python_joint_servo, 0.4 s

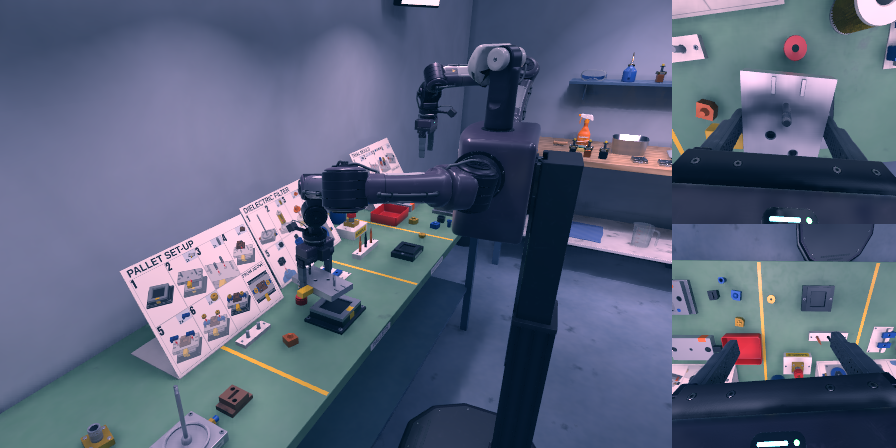R joints 15 130 3 122 -84 43 120, 334 -388 379, 0 0 -100, 0 100 0, 110. L joints 100 46 -113 100 -73 3 -53, 484 226 122, 1 0 -100, -29 -96 0, 90. Torso joints 837. Base. Camera -54 1191 766, 40 -83 -39, -90 -43 -2
right.servo_j([0.260, 2.272, 0.057, 2.121, -1.469, 0.758, 2.088])
right.gripper.move(0.110)
left.servo_j([1.740, 0.804, -1.966, 1.754, -1.271, 0.051, -0.928])
left.gripper.move(0.090)
torso.move(0.837)
base.move(0.000, 0.000, 0.000)

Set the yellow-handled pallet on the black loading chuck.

right.servo_j([0.263, 2.271, 0.054, 2.122, -1.470, 0.758, 2.087])
left.servo_j([1.726, 0.817, -1.959, 1.777, -1.279, 0.040, -0.525])
left.gripper.move(0.076)
